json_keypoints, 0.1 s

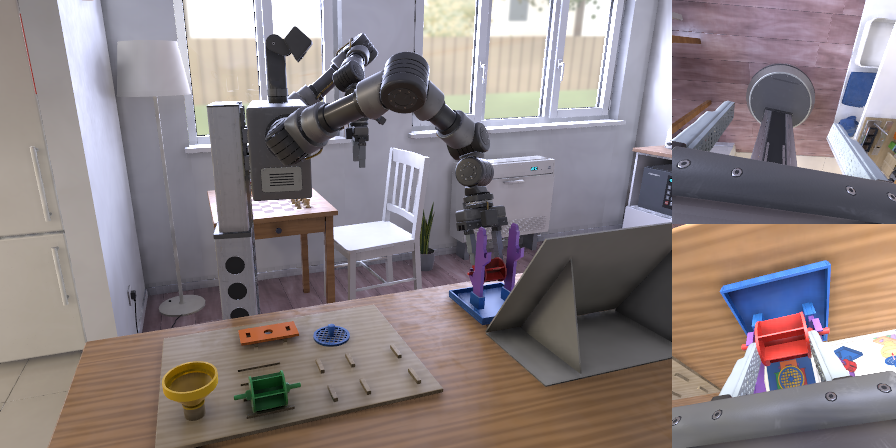R 514 -551 949, 6 -36 -93, 99 16 0, 55. L 313 45 1087, 0 0 -100, 0 -100 0, 110. Base. Camera 28 -1570 1384, 12 95 -30, 99 -13 -2
{"right": {"points": [507.7, -507.9, 1060.5, 477.5, -557.3, 948.9, 551.2, -545.3, 948.7]}, "left": {"points": [313.1, 45.4, 1207.4, 313.3, -19.6, 1087.4, 313.1, 110.4, 1087.4]}, "base": [0.0, 0.0, 0.000]}

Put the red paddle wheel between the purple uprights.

{"right": {"points": [507.9, -508.1, 1056.2, 485.0, -556.3, 944.6, 544.1, -546.7, 944.4]}, "left": {"points": [313.0, 45.4, 1207.4, 313.1, -19.6, 1087.5, 313.0, 110.4, 1087.4]}}
